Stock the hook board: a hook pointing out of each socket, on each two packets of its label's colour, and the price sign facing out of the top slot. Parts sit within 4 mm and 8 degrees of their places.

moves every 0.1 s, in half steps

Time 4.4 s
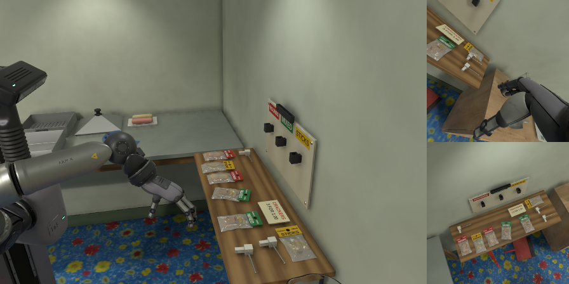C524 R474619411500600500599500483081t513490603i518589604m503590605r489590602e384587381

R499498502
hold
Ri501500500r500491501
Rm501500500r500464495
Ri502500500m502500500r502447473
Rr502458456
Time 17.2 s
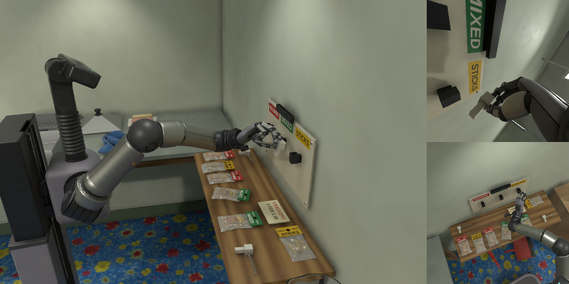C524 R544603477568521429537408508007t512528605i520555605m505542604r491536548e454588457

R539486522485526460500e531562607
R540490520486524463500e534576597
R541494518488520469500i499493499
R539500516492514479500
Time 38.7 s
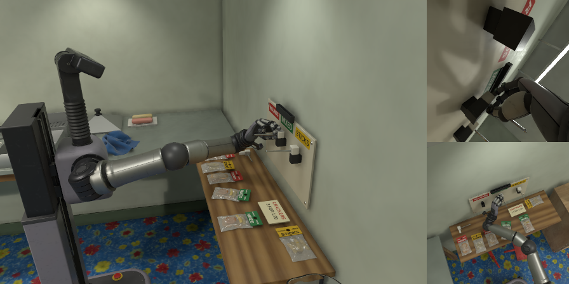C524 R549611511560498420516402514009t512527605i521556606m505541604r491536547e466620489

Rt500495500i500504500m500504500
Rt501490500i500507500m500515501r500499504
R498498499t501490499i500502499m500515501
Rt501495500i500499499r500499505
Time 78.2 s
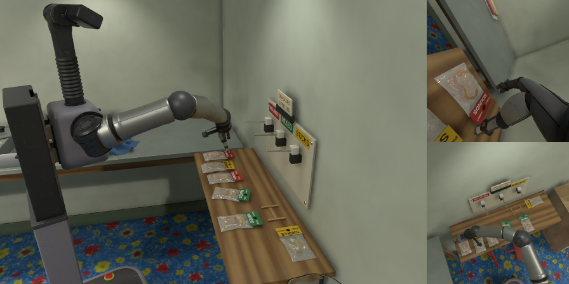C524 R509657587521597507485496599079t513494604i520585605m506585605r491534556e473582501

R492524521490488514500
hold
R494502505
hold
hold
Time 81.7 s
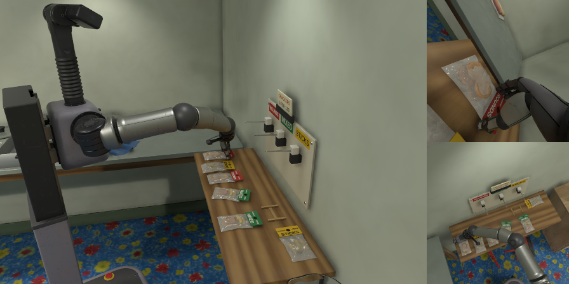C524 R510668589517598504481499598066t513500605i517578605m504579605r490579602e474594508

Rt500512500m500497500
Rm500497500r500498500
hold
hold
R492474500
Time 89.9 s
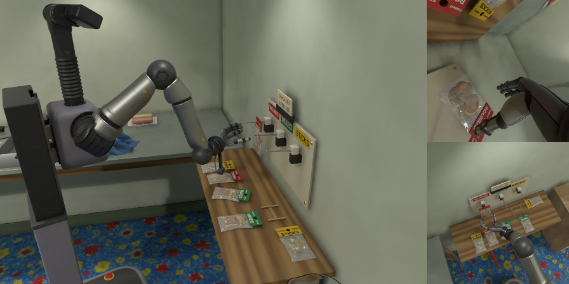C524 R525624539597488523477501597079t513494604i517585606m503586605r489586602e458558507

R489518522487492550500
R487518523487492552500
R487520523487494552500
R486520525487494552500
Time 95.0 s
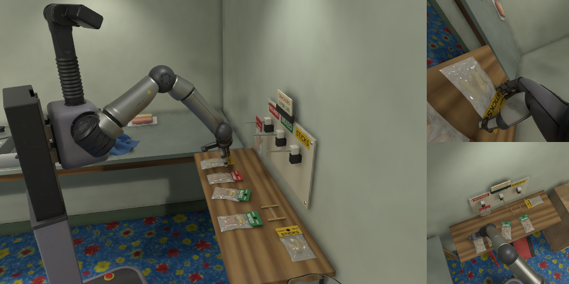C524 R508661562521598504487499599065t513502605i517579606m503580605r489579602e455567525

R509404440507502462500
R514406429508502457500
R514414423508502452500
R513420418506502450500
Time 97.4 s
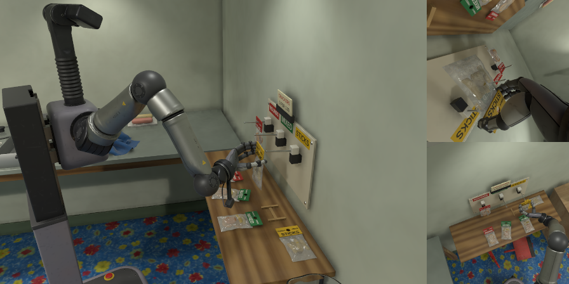C524 R532614476597485519481499598064t513502605i517579605m503580605r490579602e456558467

hold
hold
hold
R506502502500500494500
R512502501500498487500
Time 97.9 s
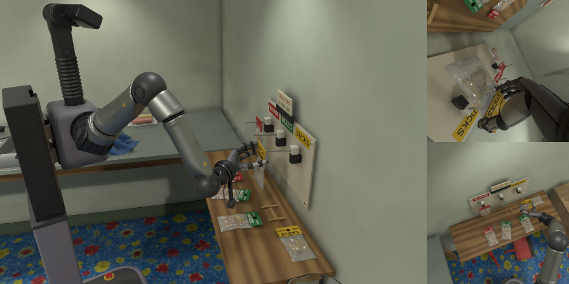C524 R533614475597484518481499598064t513502605i517579605m503580605r490579602e457559467

R522504504500498487500
R530504505
R537504509499500496500
R543502510
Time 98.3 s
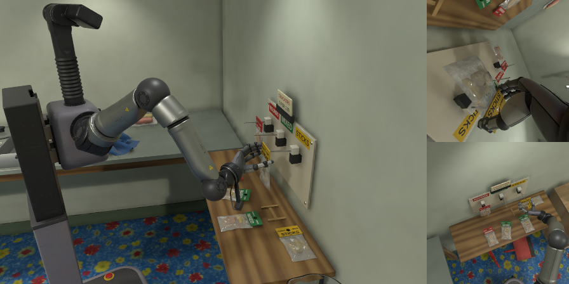C524 R537614475596478519480500598064t513502605i517579605m503580605r490579602e459563465

R549504510
R554504509
R554504509t499510500i500494501m501496500r500498500
R549504510
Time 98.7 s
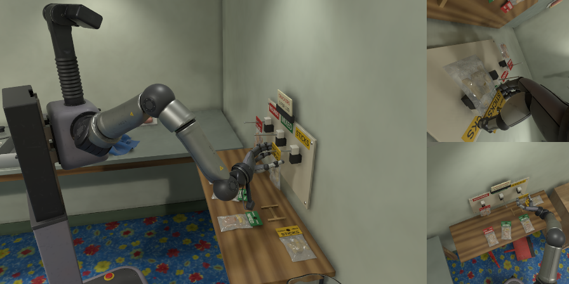C524 R545615477596478519480500598064t513502604i517579605m503580605r489579602e463567466

R533502508
hold
R505498504
hold
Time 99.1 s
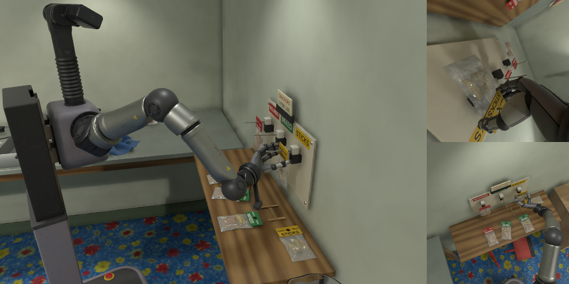C524 R550616478596478519480500598064t513502604i517579606m504580605r489578602e464570466

hold
R499502502501500498500
R499506502501498498500
R500508500502498499500
R500508500t500508500i500496500m500497500e502514486
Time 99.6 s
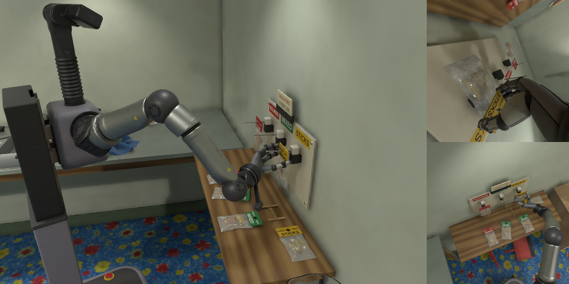C524 R550616478595477520480500598064t513502604i517579606m504580605r489578602e465571466

Rt500503500i500499500m500499500r500499500e501510490
Rt500499500i500501500m500501500r500501500
R498500501500498500500t500498500i500502500m500502500r500503500
Rt500497500i500503500m500503500r500504500
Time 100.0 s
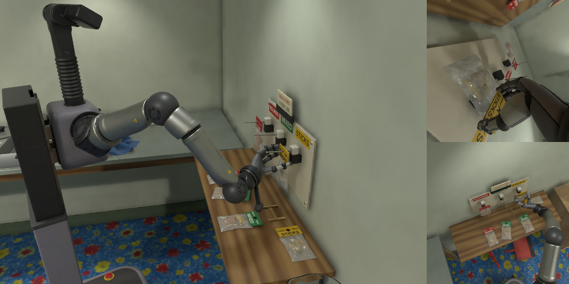C524 R550617478595477520479499598068t512500604i517581605m504581605r489579602e465572465

Rt500496500i500501501m500504500r500505500
Rt500492500i500506499m500506500r500506500
Rt500494500i500504500m500503500
hold
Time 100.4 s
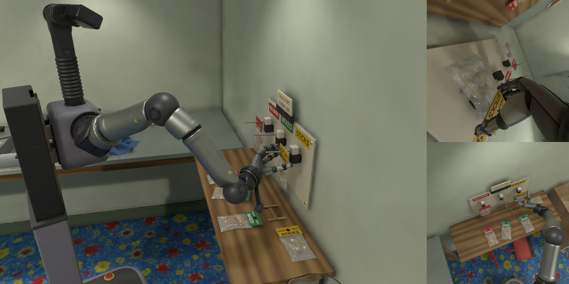C524 R550617478595477521479499598081t512492604i517586605m504586605r489586602e465572465

hold
hold
hold
hold
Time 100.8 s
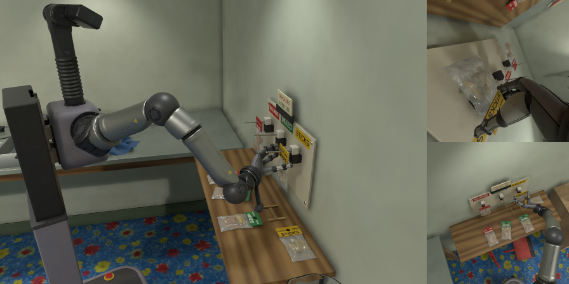C524 R550617478595477521479499598081t512492604i517585606m504586605r489587602e465572465

hold
R474502497t500503501r500499500
R450510494t500508502i500499500m500498500
R423518494499500504500t500503501i501502500m499500500
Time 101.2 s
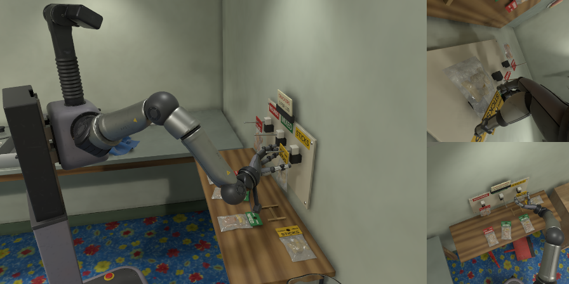C524 R549618477595477521479499598079t512493604i517584606m504586605r489586602e464571464

R413524500497500510500t500506501i501500500m500499500
R423528521496500522500t500497499i500502499
R444532544494500536500
R461532562492500543500
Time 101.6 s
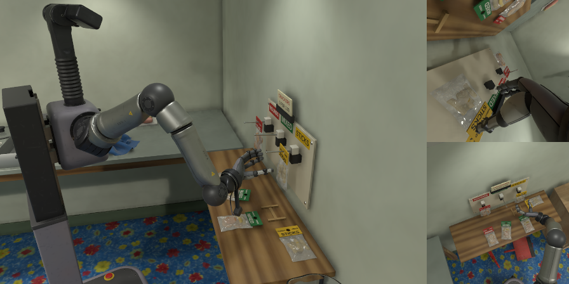C524 R536623479597486521479499598076t512496605i517584605m504585605r489586602e461565466

R469534570490500549500i500501500
R473534571489500551500
R473534573489500551500e487462561
R474534574489500551500
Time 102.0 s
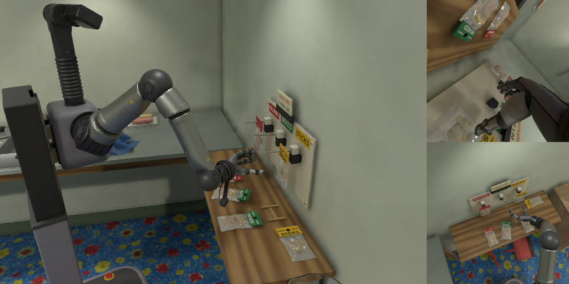C524 R531629490597513521479499598079t512494604i517585605m504585605r489586602e460558476

R474536574489500551500
R475536572489500551500
R474536574491500552500
R474536574491502552500
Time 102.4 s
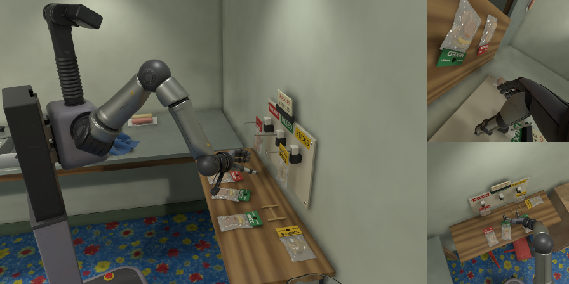C524 R527636501590540519480498598079t512494604i517585605m504585605r489586602e457554486

R476536574491502552500
R476536574490500549500
R477536572490500549500
R477536572490500549500
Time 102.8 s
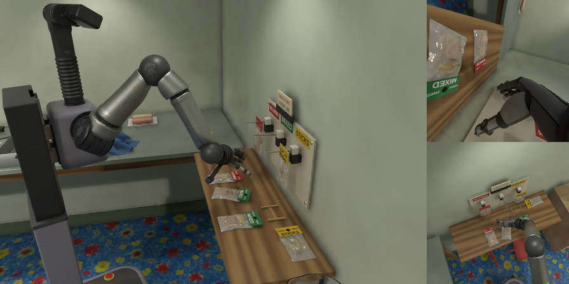C524 R523642512575564516481498598079t512494604i517585605m504585605r489586602e456553497

R479536573489500551500
R478536575489500551500
R478538575489500551500
R478538575491502552500
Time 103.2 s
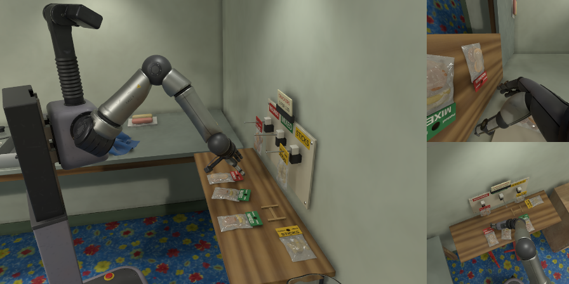C524 R520648522558581512481499598079t512494604i517585605m504585605r489586602e456555507

R479538573491502552500
R479536571492502550500
R480536569490500547500
R483530560493500540500
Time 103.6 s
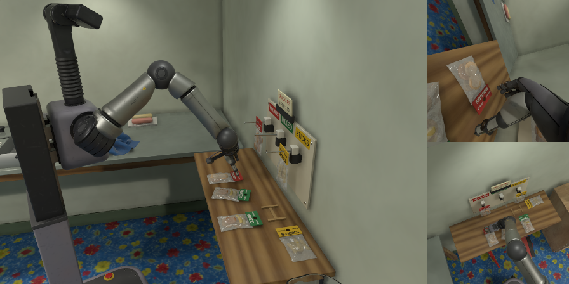C524 R516656534531595507482499598079t512494604i517585605m504585605r489586602e457562516

R484524547495500532500
R489514530496502520500
hold
hold
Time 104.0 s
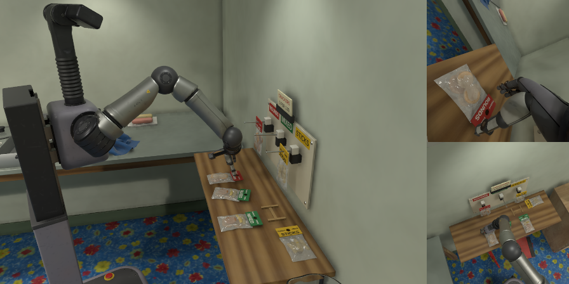C524 R514659540517598504483499598079t512494604i517585605m504585605r489586602e459566520

R498500501
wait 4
R498496499
hold
hold
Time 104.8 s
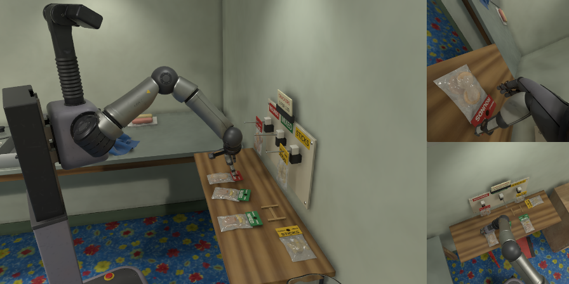C524 R514659540517598504483499599079t512494604i517585605m504585605r489586602e459566520

R500514500
R504530501
R506538502
R506536502
